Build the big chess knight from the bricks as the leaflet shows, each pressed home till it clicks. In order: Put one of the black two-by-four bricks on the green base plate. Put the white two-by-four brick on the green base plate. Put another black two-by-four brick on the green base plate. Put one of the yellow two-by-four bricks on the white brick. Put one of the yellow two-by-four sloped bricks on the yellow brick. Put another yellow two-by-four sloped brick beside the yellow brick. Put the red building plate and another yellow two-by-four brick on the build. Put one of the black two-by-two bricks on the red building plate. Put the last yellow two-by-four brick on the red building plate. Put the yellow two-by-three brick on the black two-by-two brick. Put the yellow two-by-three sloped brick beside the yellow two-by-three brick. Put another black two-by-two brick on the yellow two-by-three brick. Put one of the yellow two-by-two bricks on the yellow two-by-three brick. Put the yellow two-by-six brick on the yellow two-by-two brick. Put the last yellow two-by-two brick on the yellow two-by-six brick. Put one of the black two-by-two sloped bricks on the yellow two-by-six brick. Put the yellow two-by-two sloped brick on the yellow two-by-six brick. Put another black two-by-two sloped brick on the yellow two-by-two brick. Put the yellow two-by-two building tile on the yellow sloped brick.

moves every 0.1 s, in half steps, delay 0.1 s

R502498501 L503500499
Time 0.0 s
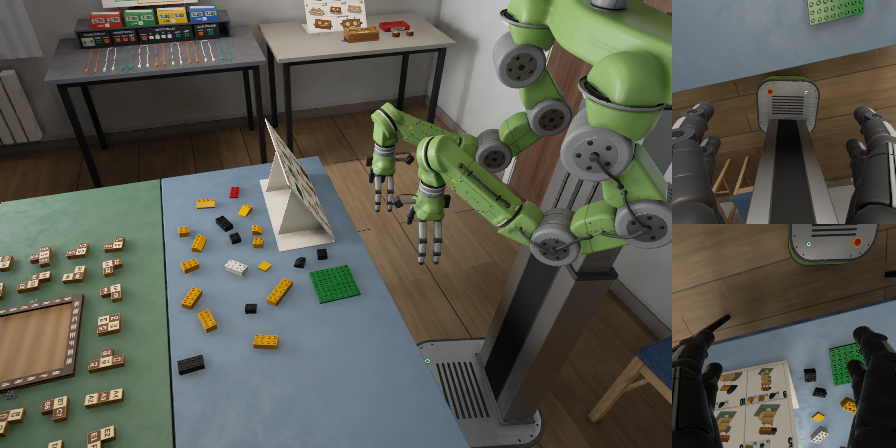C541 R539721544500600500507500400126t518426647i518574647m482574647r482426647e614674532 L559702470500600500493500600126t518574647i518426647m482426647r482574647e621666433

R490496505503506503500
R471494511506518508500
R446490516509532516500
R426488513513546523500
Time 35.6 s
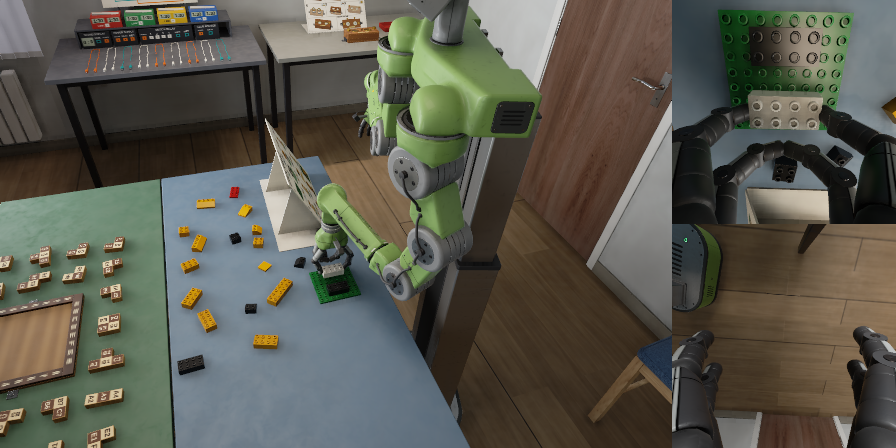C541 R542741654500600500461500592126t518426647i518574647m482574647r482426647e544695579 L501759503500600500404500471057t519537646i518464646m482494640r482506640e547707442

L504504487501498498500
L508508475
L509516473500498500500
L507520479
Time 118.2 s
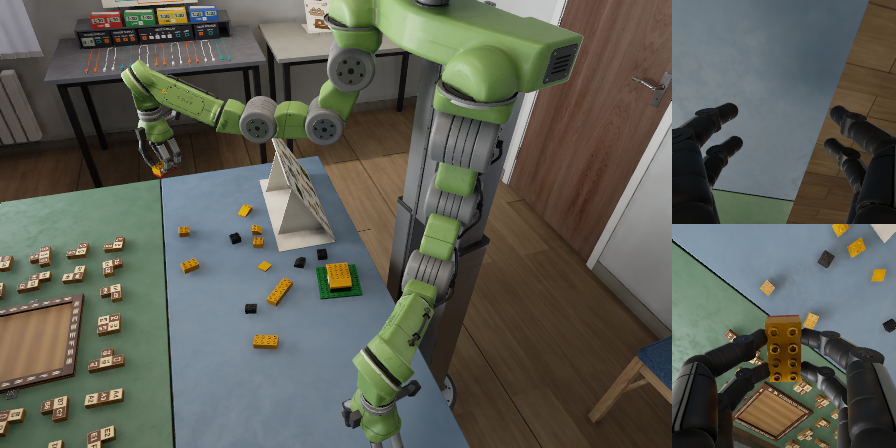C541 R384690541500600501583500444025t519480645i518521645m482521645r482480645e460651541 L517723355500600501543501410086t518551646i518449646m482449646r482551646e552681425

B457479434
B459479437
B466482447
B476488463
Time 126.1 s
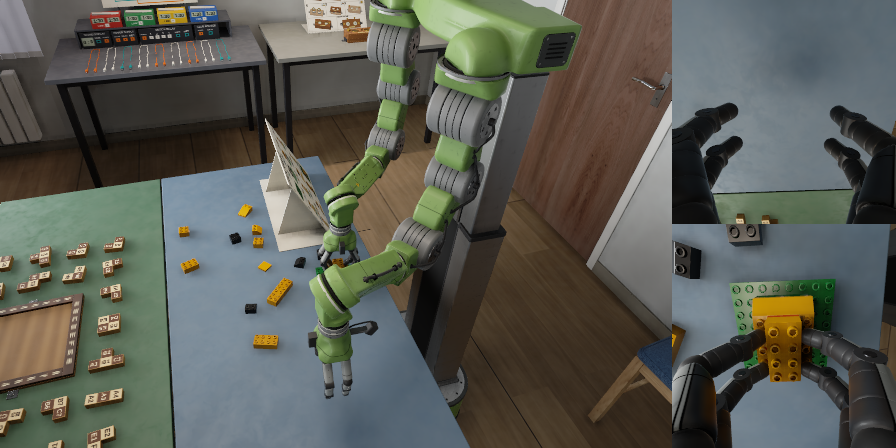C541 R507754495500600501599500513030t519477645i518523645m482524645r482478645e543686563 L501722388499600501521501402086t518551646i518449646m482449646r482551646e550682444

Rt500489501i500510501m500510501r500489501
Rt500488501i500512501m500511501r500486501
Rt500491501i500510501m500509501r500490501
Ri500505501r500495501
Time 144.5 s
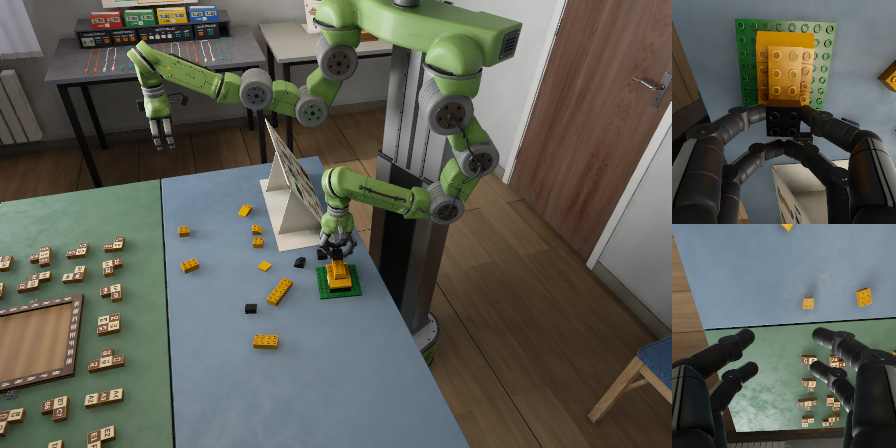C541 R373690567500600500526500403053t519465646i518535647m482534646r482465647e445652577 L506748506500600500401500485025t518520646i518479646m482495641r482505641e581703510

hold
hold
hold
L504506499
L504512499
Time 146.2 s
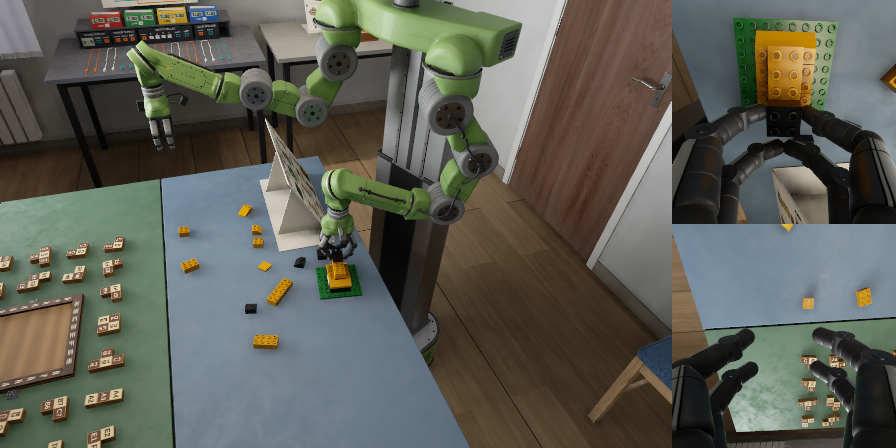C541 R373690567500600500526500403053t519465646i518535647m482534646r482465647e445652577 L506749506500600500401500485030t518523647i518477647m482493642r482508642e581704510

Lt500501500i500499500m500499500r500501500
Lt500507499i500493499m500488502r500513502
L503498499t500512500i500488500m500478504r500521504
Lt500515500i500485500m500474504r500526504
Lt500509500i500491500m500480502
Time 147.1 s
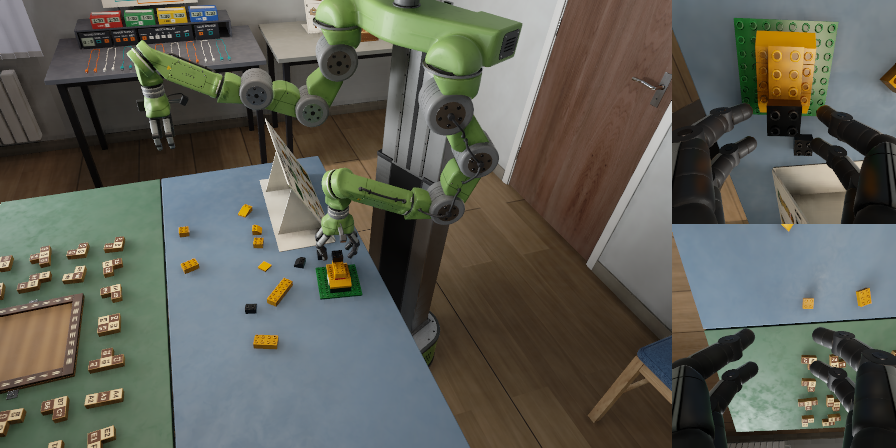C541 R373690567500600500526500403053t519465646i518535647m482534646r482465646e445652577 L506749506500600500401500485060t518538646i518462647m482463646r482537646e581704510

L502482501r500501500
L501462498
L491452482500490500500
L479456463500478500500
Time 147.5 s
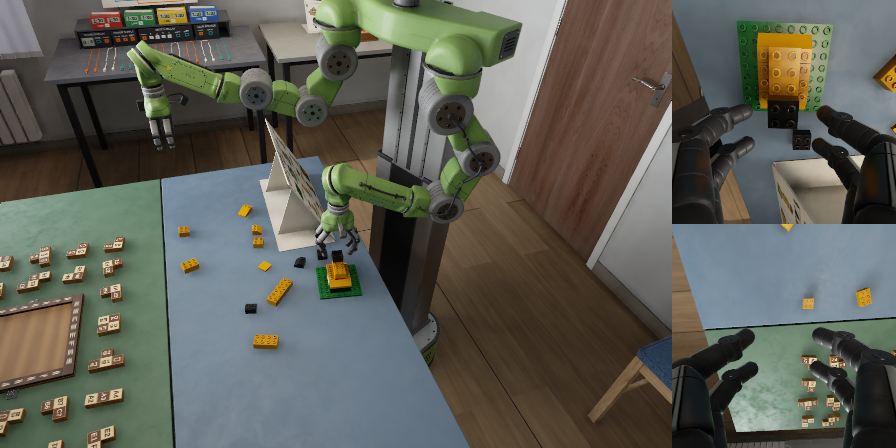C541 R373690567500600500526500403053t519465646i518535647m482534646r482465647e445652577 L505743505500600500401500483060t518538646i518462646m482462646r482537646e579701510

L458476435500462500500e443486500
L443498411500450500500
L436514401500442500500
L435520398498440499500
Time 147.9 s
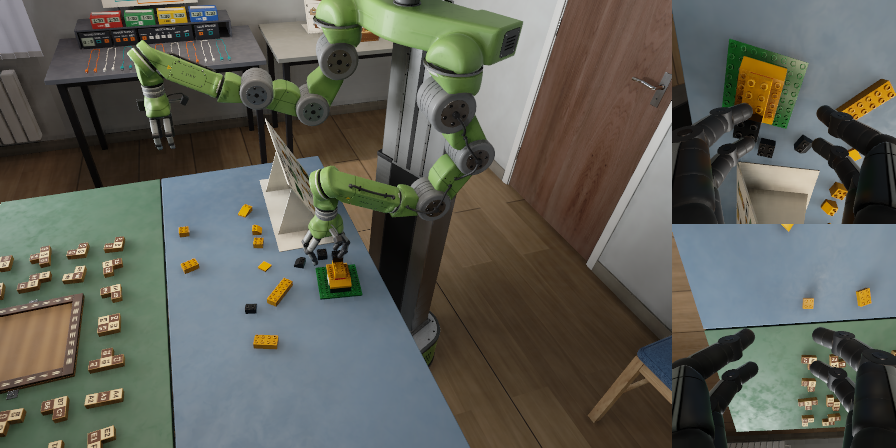C541 R373690567501600500526500403053t519465646i518535647m482534646r482465646e445652577 L494741489500600501412501452060t518538646i518462646m482462646r482538646e565701508

L435522398498440499500
L435522398497442501500
L434524400497442501500
L436526401497442501500
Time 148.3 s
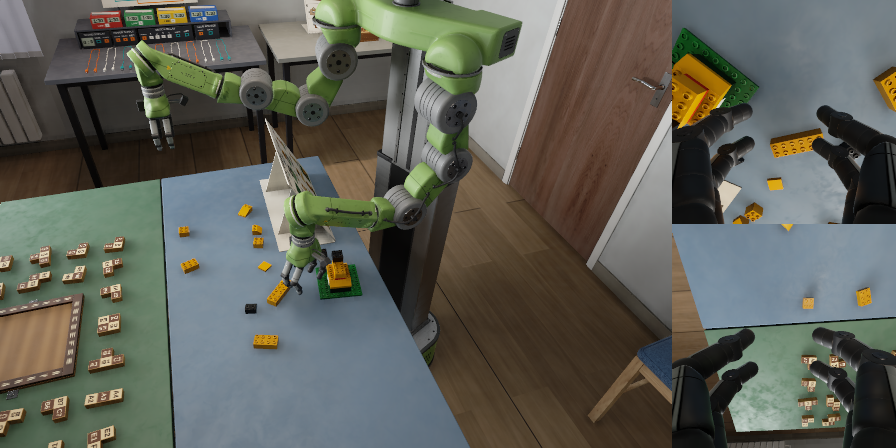C541 R372690567500600500526500403053t519465646i518535647m482534646r482465646e445652577 L480746468501600501440501420060t518538646i518462646m482462646r482538646e547701499

L436528401497440503500
L436530401497442503500
L438534408497446503500
L446534416497450503500
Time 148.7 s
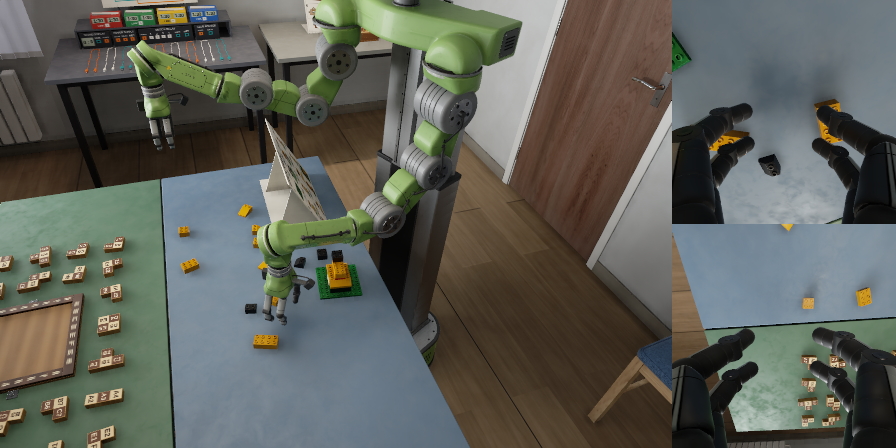C541 R372690567500600500526500403053t519465646i518535647m482534646r482465647e445652577 L466753448501600501476501403060t518538646i518462646m482462646r482538646e532697487

L460534438497462503500
L475530460499474504500
L489520482
hold
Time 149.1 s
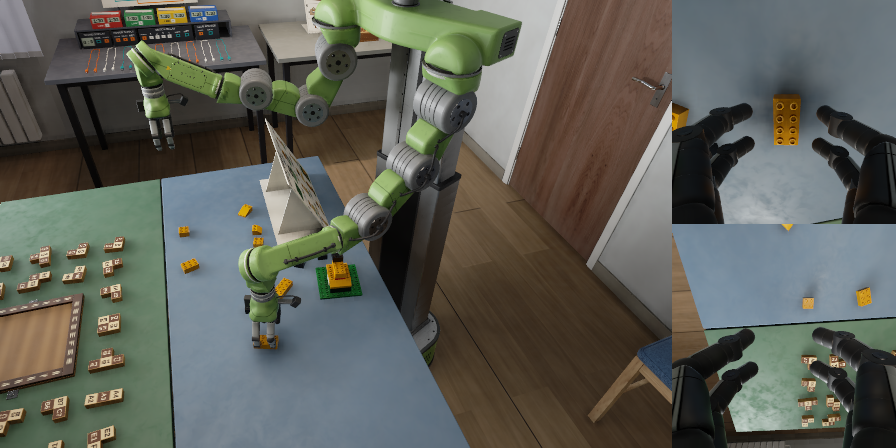C541 R372690567500600500526500403053t519465646i518535647m482534646r482465647e445652577 L460759438501600501496501400060t518538646i518462646m482462646r482538646e524692480

hold
hold
L499518502t500498500i500502500m500502500r500498500e494510498
L497538501498498499500t500492500i500508500m500508500r500492500
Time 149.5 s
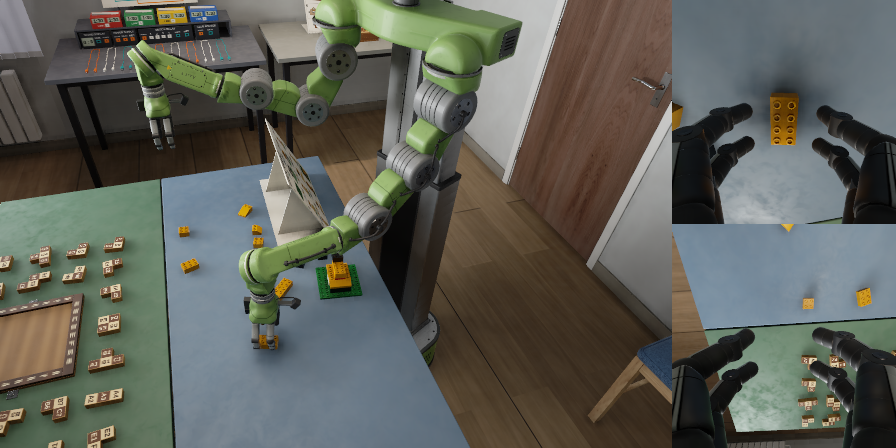C541 R373690567500600500526500403053t519465646i518535647m482534646r482465646e445652577 L459760438500600500496500400060t518538646i518462646m482462646r482538646e524693481

L499542502t500488500i500512500m500512500r500488500
L498526499t500488500i500512500m500512500r500488500
L504516501t500489500i500511500m500512500r500489500
Lt500494499i500509498m500509498r500491498
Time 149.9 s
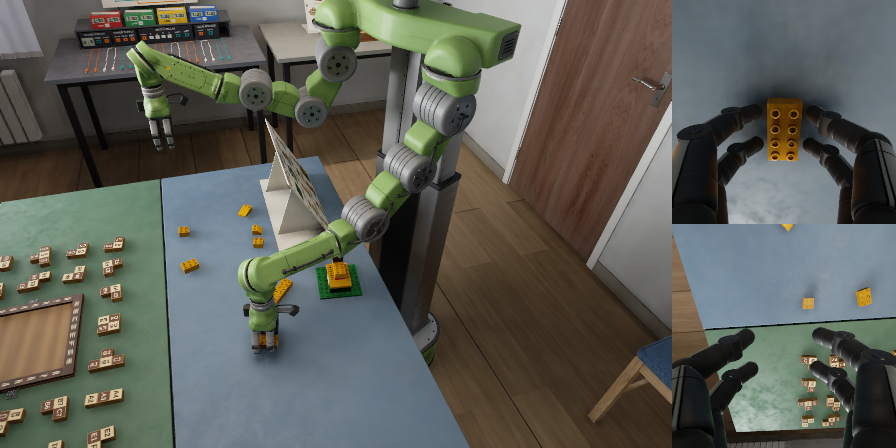C541 R372690567501600500526500403053t519465646i518535647m482534646r482465646e445652577 L459767438501600499497500400034t518524646i518475647m482475646r482525646e523694480

L504498501t500499500i500501500m500501500r500499500
Lt500497499i500504499m500503499r500497499
Lt500488496i500515495m500515495r500485495
Lt500479492i500528488m500528488r500472488
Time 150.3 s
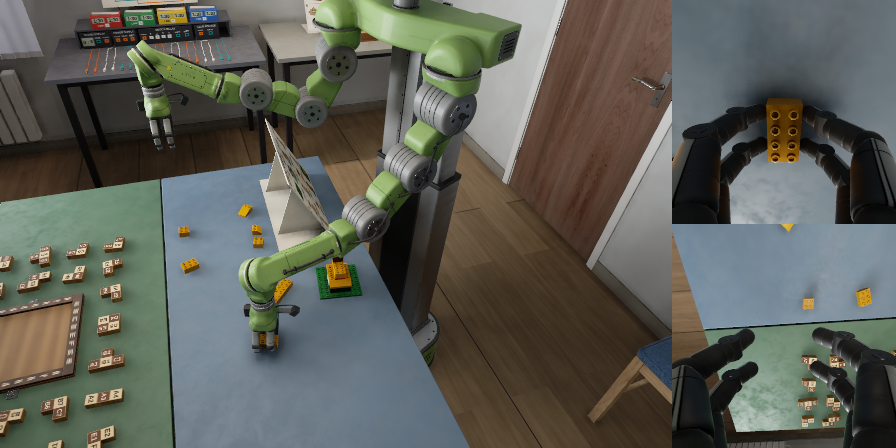C541 R373690567500600500526500403053t519465646i518535647m482534646r482465646e445652577 L459767438500600499497499400028t518522646i518478646m482478646r482522646e523694480

Lt500476489i500534483m500534484r500466484
Lt500478491i500532485m500532486r500469486
Lt500479491i500531486m500530487r500471487
L502496501t500480492i500529487m500529488r500472488
Lt500481492i500528488m500528488r500473488
Lt500482493i500527489m500527489r500474489
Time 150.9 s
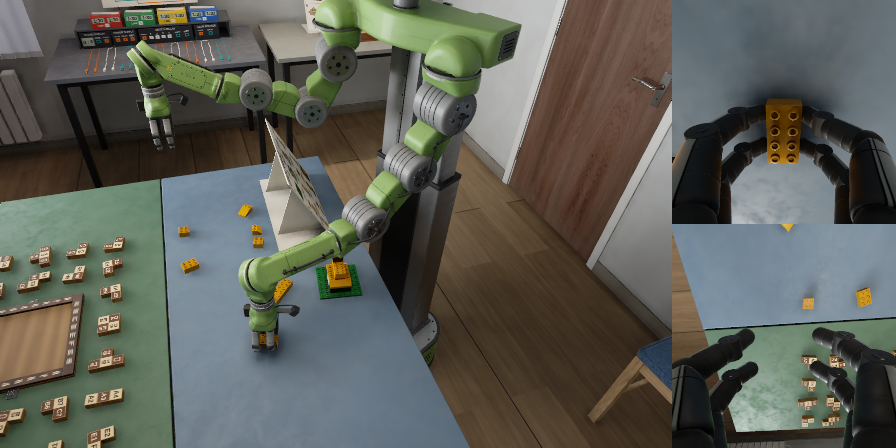C541 R373690567500600500526500403053t519465646i518535647m482534646r482465647e445652577 L459767438500600499497499400026t518520646i518479646m482479645r482520645e523694480

Lm500526489
Lr500475490
L506494502500498500500t500478491i500532485m500531486r500470486
L511488506499494502500t500477490i500533484m500533485r500468485
L520478517501484503500
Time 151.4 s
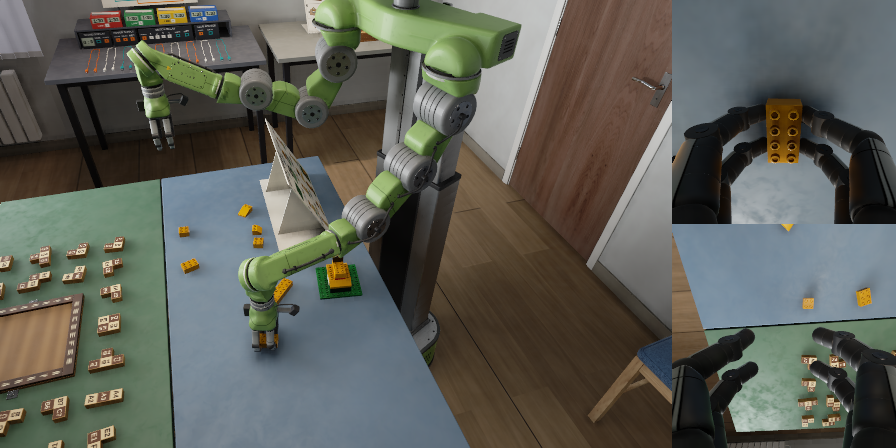C541 R372690567501600500526500403053t519465646i518535647m482534646r482465647e445652577 L459765439500600499499499400025t518520646i518479646m482479645r482520645e524695481

L535472533502468501500
L551464549500450500500m500533484
L568460567501434498500
L578460577503424499500
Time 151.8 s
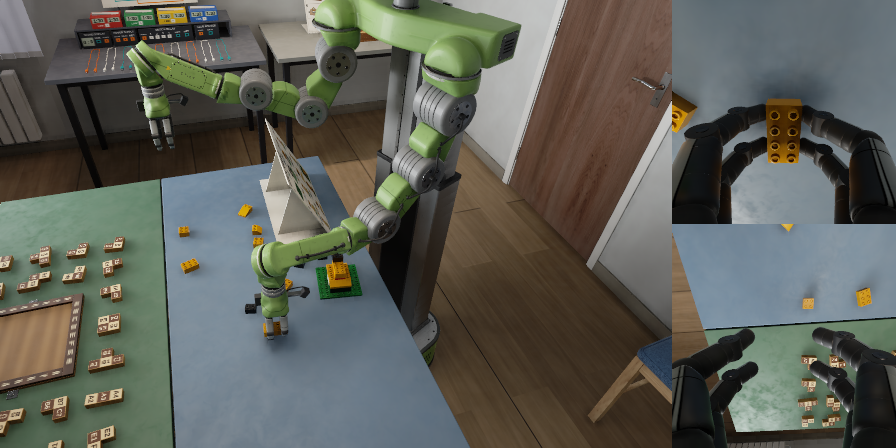C541 R372690567501600500526500403053t519465646i518535647m482534646r482465647e445652577 L469758448499600499531499405025t518520646i518479646m482479645r482520645e535702489

L581462580503420499500
L583464580503418499500
L582466582503416499500
L582468582503416499500
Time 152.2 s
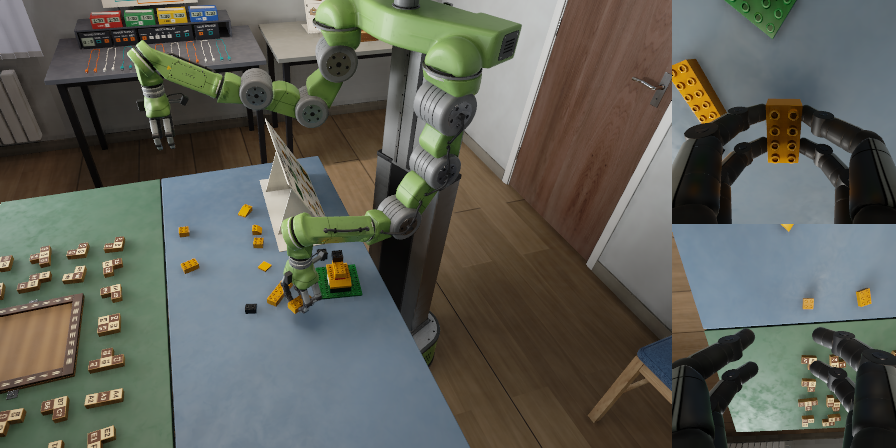C541 R373690567501600500526500403053t519465646i518535647m482534646r482465647e445652577 L485751465499600499578500438025t518520646i518479646m482479645r482520645e552708501

L582470582503416499500
L581474580503418499500
L576478574503424499500
L565484564503436499500
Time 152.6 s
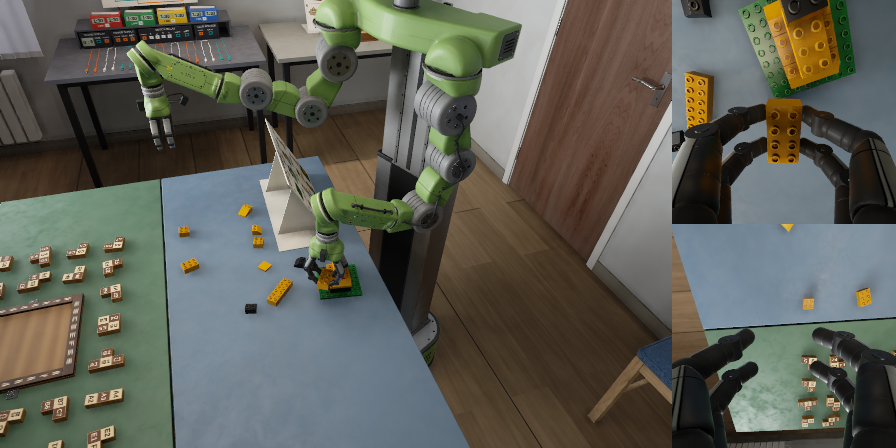C541 R373690567501600500526500403053t519465646i518535647m482534646r482465647e445652577 L501745481498600499599501490025t518520646i518479646m482479645r482520645e569709510

L549494548503450497500
L532502530503468497500
hold
hold
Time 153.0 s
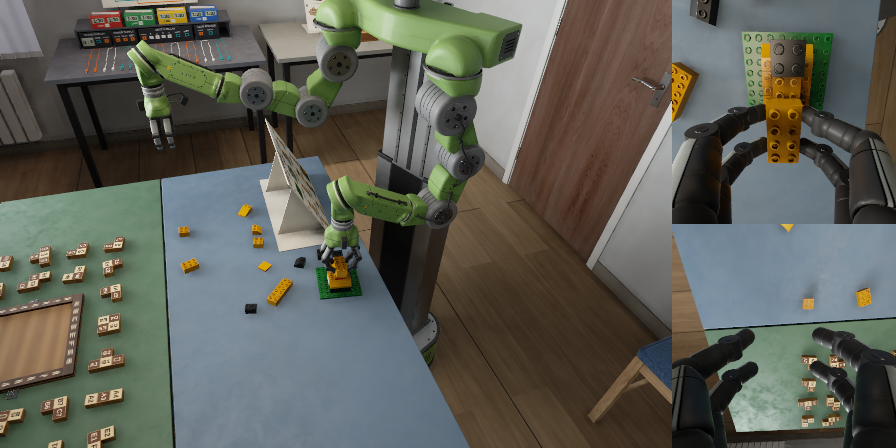C541 R373690567500600500526500403053t519465646i518535647m482534646r482465646e445652577 L508744488500600499599500514025t518520646i518479646m482479645r482520645e576709512

L502500501
hold
L502502507
L502506518500502500500
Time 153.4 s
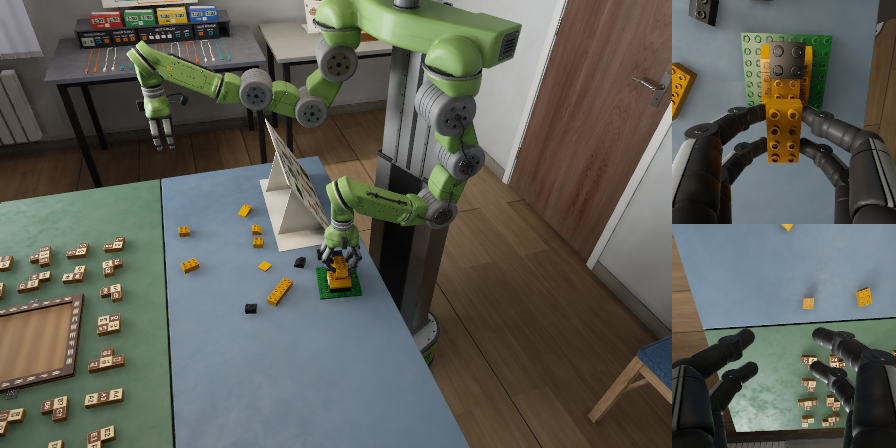C541 R373690567500600500526500403053t519465646i518535647m482534646r482465646e445652577 L508744488500600500599500514025t518520646i518479646m482479645r482520645e576709512

L501510522
L500516519
L500518513
L502514507
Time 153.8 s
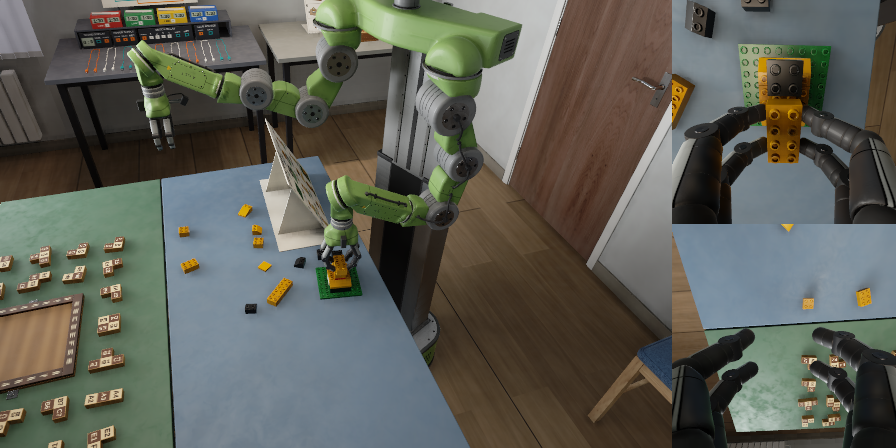C541 R373690567500600500526500403053t519465646i518535647m482534646r482465647e445652577 L508747492500600500599500514025t518520646i518479646m482479645r482520645e577711512

L503512503
L502510501
hold
hold
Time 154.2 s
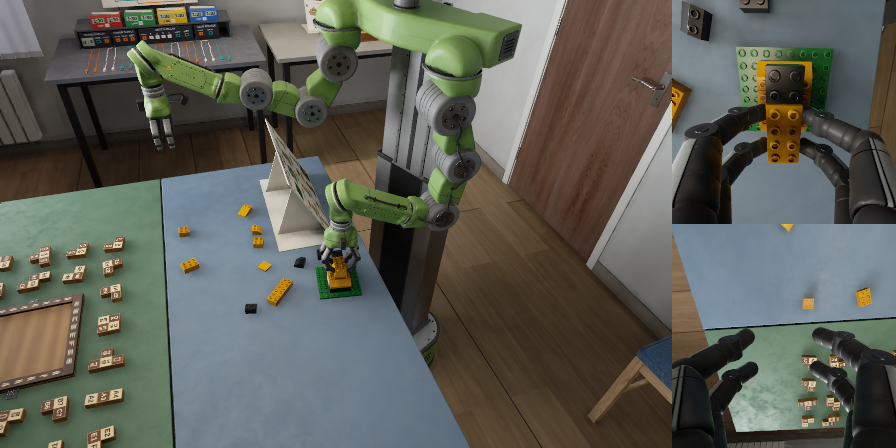C541 R373690567500600500526500403053t519465646i518535647m482534646r482465646e445652577 L508749493500600500599500514025t518520646i518479646m482479645r482520645e578711512

hold
L504510499
L504520499
L506526502
L506528502
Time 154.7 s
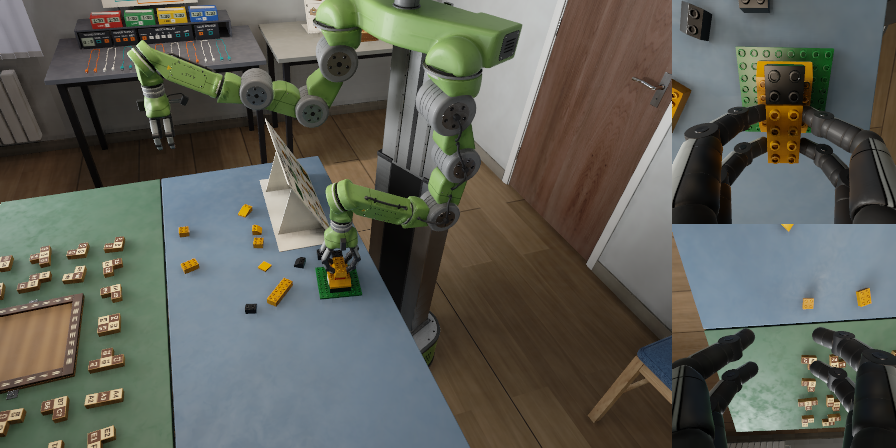C541 R373690567500600500526500403053t519465646i518535647m482534646r482465647e445652576 L507750493499600500599501514025t518520645i518479645m482480645r482521645e578712512

L506528500
L506528500
hold
L506528500501502498500
hold
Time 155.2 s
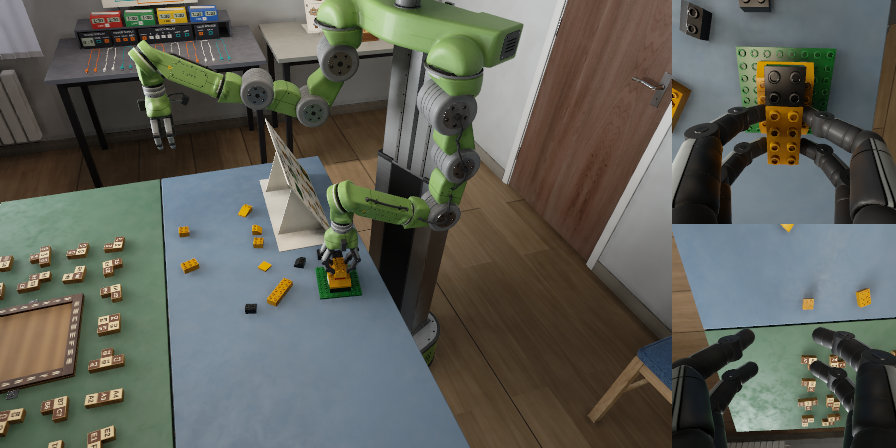C541 R373690568500600500526500403053t519465646i518535647m482534646r482465647e445652576 L507750493499600500599501514025t518520645i518479645m482480645r482521645e579712512

hold
L506512500t500482493i500525490m500525490r500475490
L504500499t500494498i500509498m500509498r500491498
L502500501t500501500i500501500m500501500r500500501
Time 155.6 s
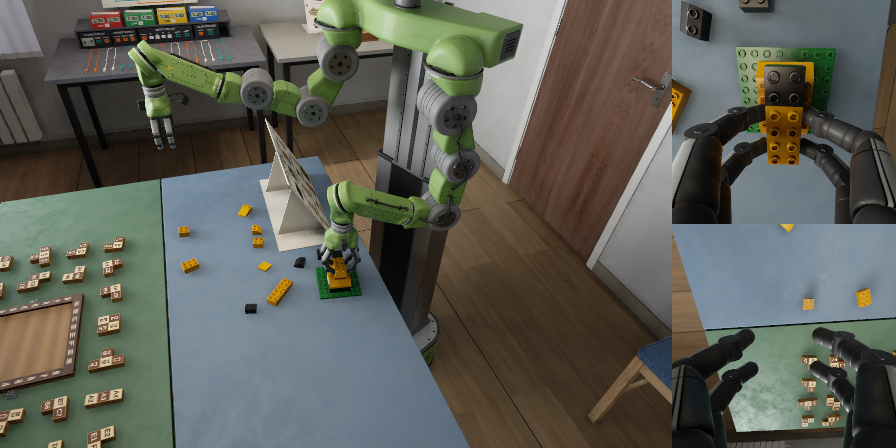C541 R373690568500600500526500403053t519465646i518535647m482534646r482465647e445652577 L508750493499600500599501513026t518520645i518479645m482479645r482520645e578712512

Lt500501500i500499500m500499500r500501500
Lt500501500m500498500r500501500
Lt500501500i500498500m500498500
Rt500498501i500502500m500503501r500498500 L504500499t500506500i500495500m500494500r500505500
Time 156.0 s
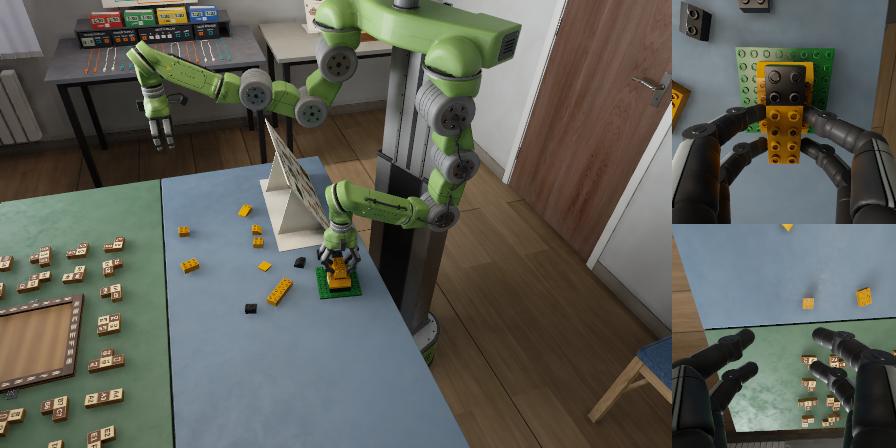C541 R373690567500600500526500403053t519465646i518535647m482534646r482465647e445652577 L507750493500600500599500513030t518523645i518477646m482477646r482523646e578712512

Rt500497501i500503500m500504501r500497500 Lt500512500i500488500m500488500r500511500
L503498499t500510501i500489501m500489501r500510501
Lr500508501
Lt500502501i500497501
